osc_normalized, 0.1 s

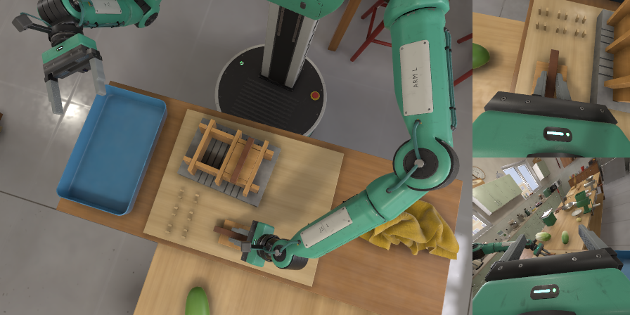R 605 -247 405, 76 65 -7, 58 -72 -38, 110. L 711 163 44, 10 -69 -72, -99 -14 -1, 20. Camera 700 180 1051, -19 -11 -97, -45 90 -2

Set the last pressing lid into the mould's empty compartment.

[0.000, 0.000, 0.000, 0.000, 0.000, 0.000, -1.00, 0.000, 0.000, 0.000, 0.000, 0.000, 0.000, 1.00]
